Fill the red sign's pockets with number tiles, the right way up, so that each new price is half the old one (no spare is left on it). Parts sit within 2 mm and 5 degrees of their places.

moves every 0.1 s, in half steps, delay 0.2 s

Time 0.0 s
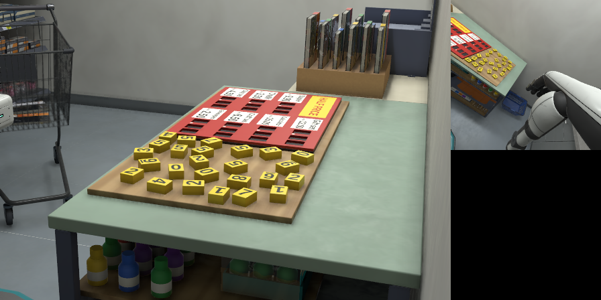C519 R377525501500600501597500474137t521485675i530648677m506649678r482650673l460647646e329469606

hold
Ri499500500m500497500
Ri497500500m500473498r500485502l500497502
Ri494500500m501437479r501441491l502469509
Ri493500499m502423446r502416458l509424494
Rm503444439r503428424l511413455
Rm502476456r501467433l506445432
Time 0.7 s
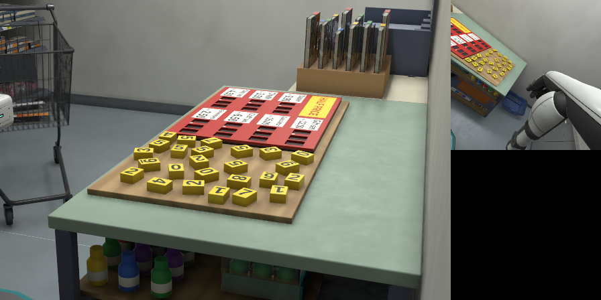C519 R377525501500600501597500474135t521485675i528648677m506632677r482641674l460645647e329469606

Rm501495483r501494464l502484451
Rm500498491l501501481
Rm500500493r501500497l501502495
Rl500501495 B504501500
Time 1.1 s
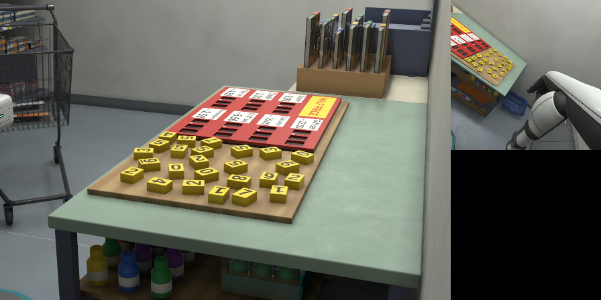C519 R377525501500600501597500474097t521484675i522643678m509562612r485557596l469554592e329469606

Rl500501496 B516505500
B531509500
Rl501500499 B544513500
B552515500
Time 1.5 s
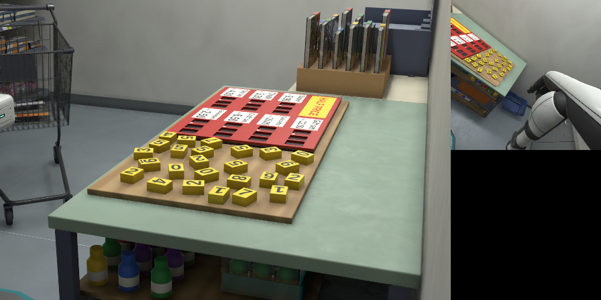C519 R378525501500600501597500474097t521484675i522643678m509562606r486557594l469556586e331469606

B553515500
R500498502 B550514500
B542512500
B530509500
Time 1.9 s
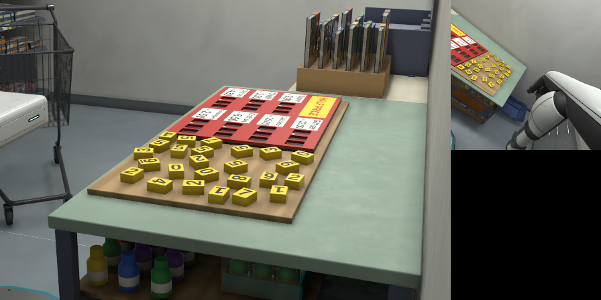C519 R402525502500600501597500474097t521484675i522643678m509562605r486557593l470556585e353469607

B515504500
hold
hold
hold
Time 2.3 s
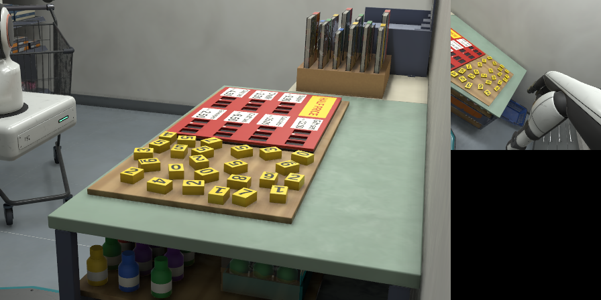C519 R416526502499600501597501474097t521484675i522643678m509562605r486557593l470556585e367469607

hold
hold
hold
hold
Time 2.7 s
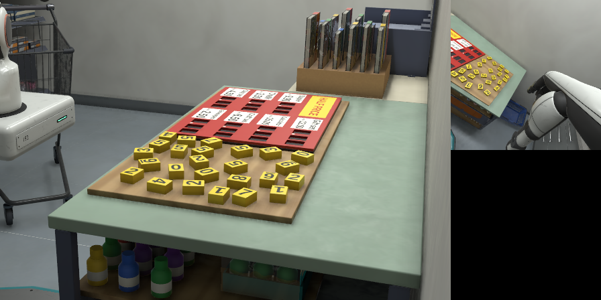C519 R415525502500600501597500474097t521484675i522643678m509562605r486557593l470556585e367469607

R500500502
R500510502e500510500
R500524500e500526500
R500540500e500538500
R500548500e500542500
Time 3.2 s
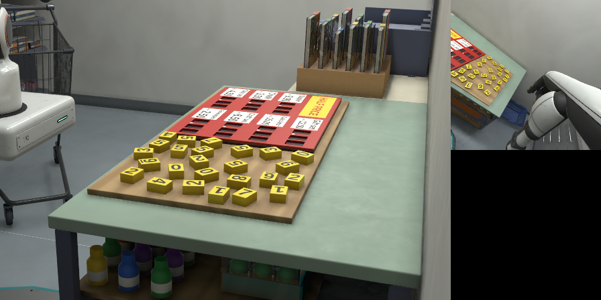C519 R415526502500600501597500474097t521484675i522643678m509562605r486557593l470556585e367470607

R500552502e500542500
R500544502e500542500
R500540502e500542500
R500538502e500542500
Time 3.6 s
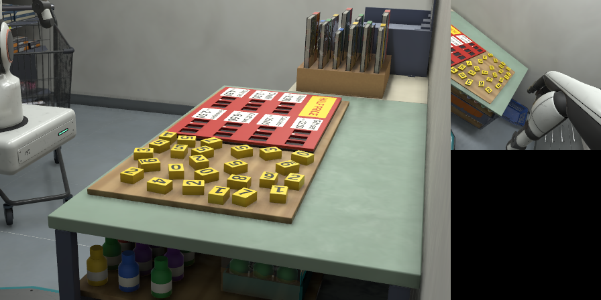C519 R415535502500600501597500474097t521484675i522643678m509562605r486557593l470556585e367479607

R500540502e500542500
R500540500e500542500
R500538500e500542500
R502530500e500542498
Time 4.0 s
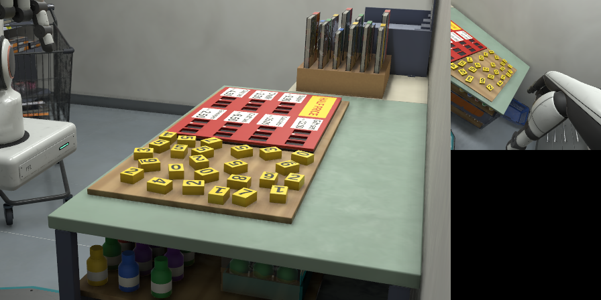C519 R415544502500600501597500474097t521484675i522643678m509562605r486557593l470556585e367488607

R502516502e500530500
R500504502
hold
hold
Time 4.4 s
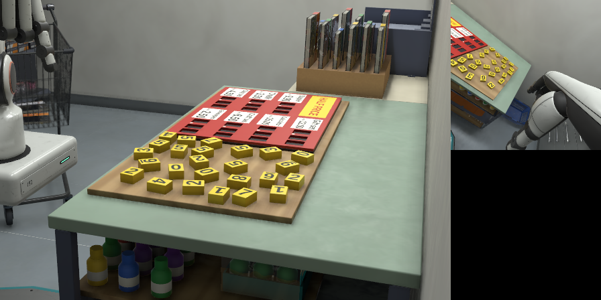C519 R415552502500600501597500474097t521484675i522643678m509562605r486557593l470556585e367496607

hold
R502500502i499501500
R510496507500498500500t500506501i499496500
R523494512500494500500t500511501i500490500
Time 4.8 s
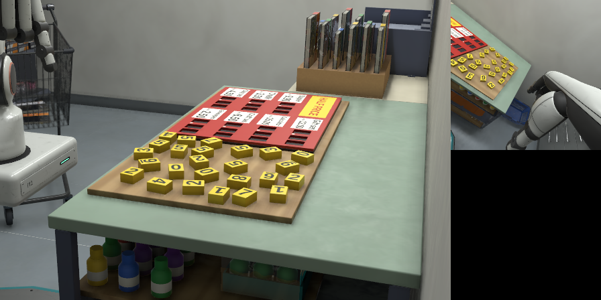C519 R415552502500600501597500474097t521484675i522643678m509562605r486557593l470556585e367496607

R543506521500490500500t500514501i500488500
R558524530500488498500t500513501i500489500
R567536537498488498500t500513500i500488500
R571542539498486498500t500512500i500488500
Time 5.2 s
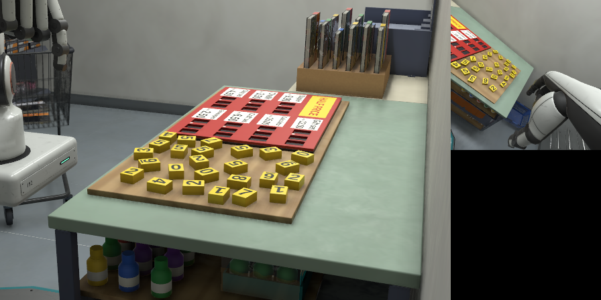C519 R422553505500600501598500479079t522497677i521632678m509562605r486557593l470556585e367496607

R573546539500486498500t500510500i500489500
R573550539500488496500t500511500i500489500
R573552539500488496500t500510500i500488500
R573554539500488496500t500510500i500488500
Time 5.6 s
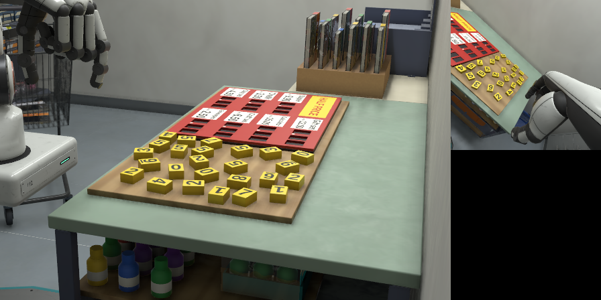C519 R438562513500600501599500489058t522511677i521617678m509562605r486557593l470556585e367496608

R573556539498488496500t500510500i500488500
R573556539498488496500t500510500i500488500
R573558539500488496500t500510500i500494500
R573560537500490496500t500511500i500495500
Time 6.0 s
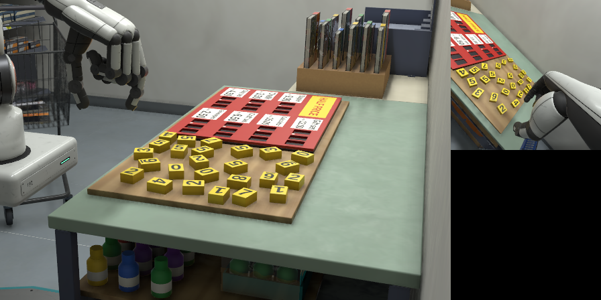C519 R452573520501600500600499497040t522522677i522605678m509562605r486557593l470556585e368496606

R573562539500490496500t500503499i500495499l500500499
R571560539498490496500t501512497i502484496m500500497r500501497l500500497
R562554533498490494500t500503500i500499500m500500501r500500501l501500500
R552548528500492494500t500508499i500494499m500500499r500500499l501500499
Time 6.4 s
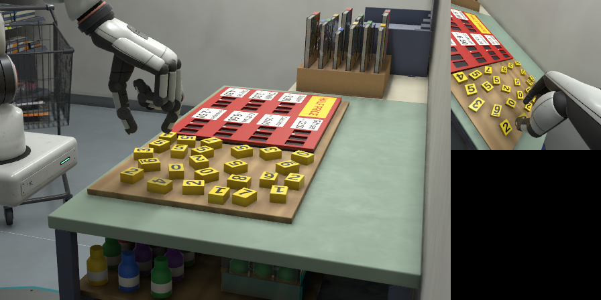C519 R470587530501600501600499507024t522534676i522595678m509562605r486557593l470556585e373497600

R535536519500494496500t499496502i498508502m500500502r500500502l500500502
R521524512t500498501l500500501
R508512505
Rt500499500
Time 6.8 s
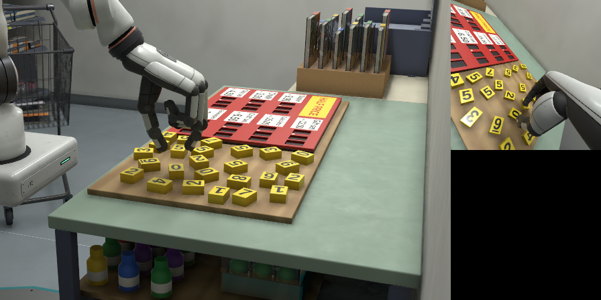C519 R480597535502600501599498512018t522539676i522592678m509562605r486557593l470556584e378498596

hold
hold
hold
R500498500500498500500
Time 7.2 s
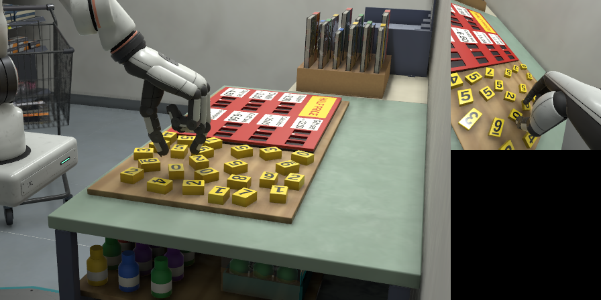C519 R480598535503600500599497512021t522536677i522595678m509562606r486557594l470556585e379498595

R498500500
R496506502
R492508501
R492504499
R492500499
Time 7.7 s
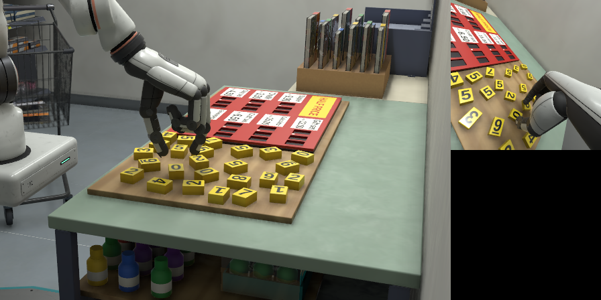C519 R480599535503600501599497513021t522536677i522595678m509562606r486557594l470556585e379498595

R496504500
R498508500i500501500
R498512500m499500500
R498510502
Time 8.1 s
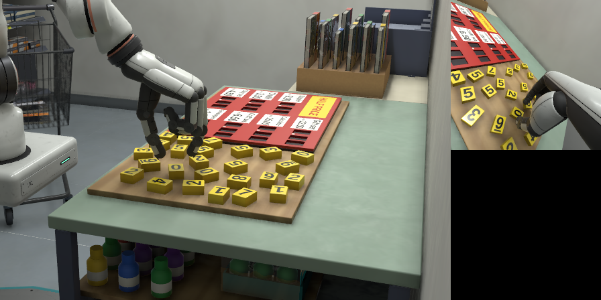C519 R479600535503600500599497513021t522536677i522595678m509562606r486557594l470556585e379498595

R500510502
R500510500
R498510500
R498510500i501500500
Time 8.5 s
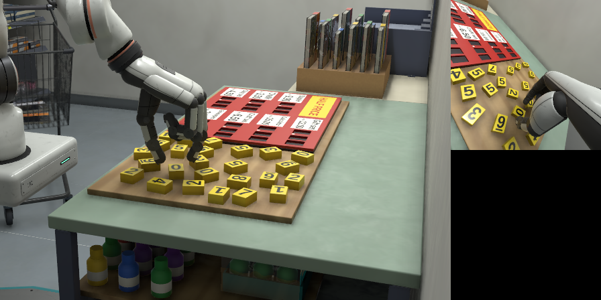C519 R479602535503600501599497513021t522537677i522596678m508562606r486557594l470556585e380498594

R498510502
R500510502
R500510500
R498510500
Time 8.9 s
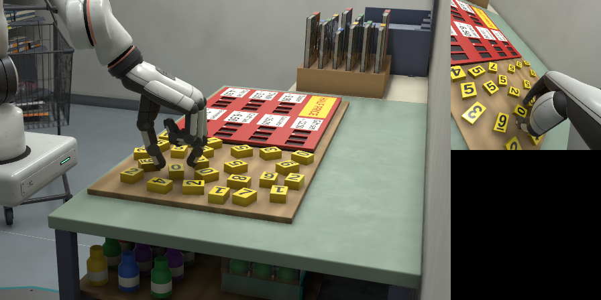C519 R479604535503600501599497513021t522537677i523596678m508562606r486557594l470556585e380498594

R498510500
R498508502
R500506500
R500504500
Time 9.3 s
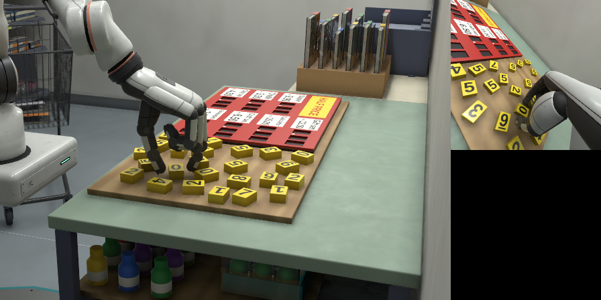C519 R479607535503600501599497513021t522537677i523596678m508562606r486557594l470556585e381499593

R498498502
R498498502t499501500i499500500
hold
hold
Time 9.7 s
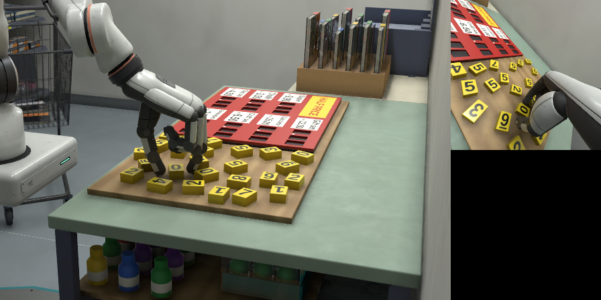C519 R479608535503600501599497513021t522536677i523596678m508562606r486557594l470556585e381499593

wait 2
R500496500t500503500i500497500
Rt500504499i500497499m500500499r500500499l500500499
R498496500500502500500t500502500i500498500m499500500r500499500l501500500
R498496500t500504500i500496500r500500501
Ri500497500r500500501
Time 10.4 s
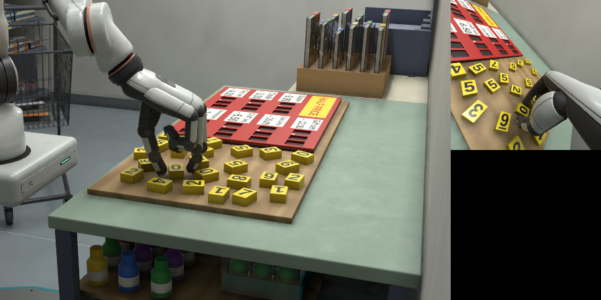C519 R479608535503600501599497513018t521539676i523594678m508562605r486557594l470556585e381499593

Rt500504500i500496500
Rt500504500i501496500
Rt500504500i500496500
Rt500501499i499498499r500500499
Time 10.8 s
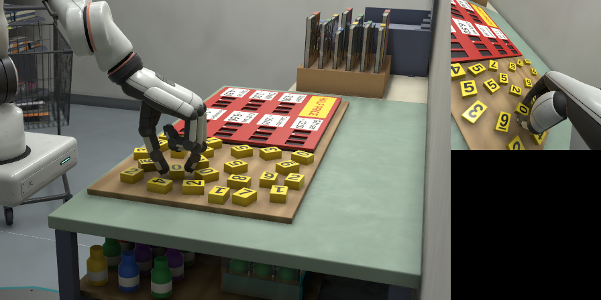C519 R479607535503600501599497512013t521542676i523591678m507562605r486557594l470556585e381498593

Rt500505498i499495498m501500497r500501496l500500497
Ri500494498m501500495r500500496l500500496
Rt500506499r500500496l501500496
Rt501506499i500495499m501500495r500500496l501501496
Rm501500496r500500496
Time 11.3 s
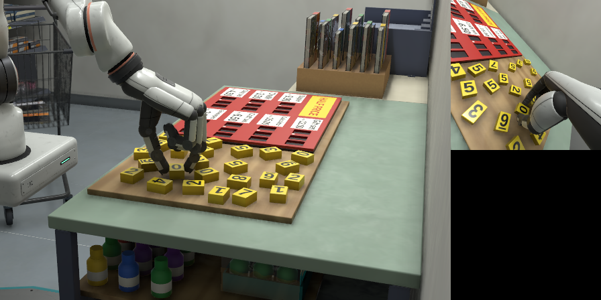C519 R479607535503600501599497512011t521544676i523589678m508562604r486557592l470556583e381498593

Rm501500496r500501496l500501497
Rm500500496r500501496l500501497
Rm500500496r500501496l500501497
Rm500500496r499501497l500501497
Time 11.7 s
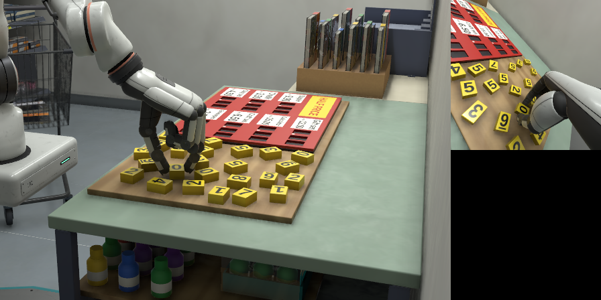C519 R479607535503600501599497512011t521544676i522590678m509562597r486557586l470557578e381498593

R498498502
Rt500505499m500501498r499502498
hold
hold
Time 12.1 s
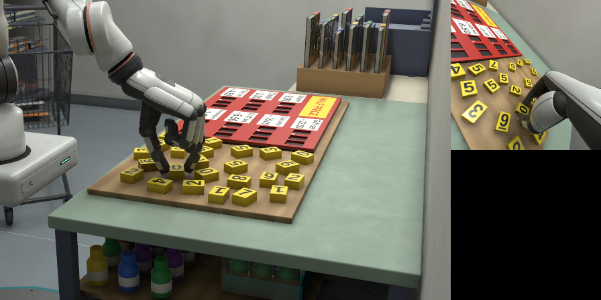C519 R479607535503600501599497512011t521544676i522590678m509562593r486558583l469558575e381498593

R498490500
R498482500
R498470500
R500466502
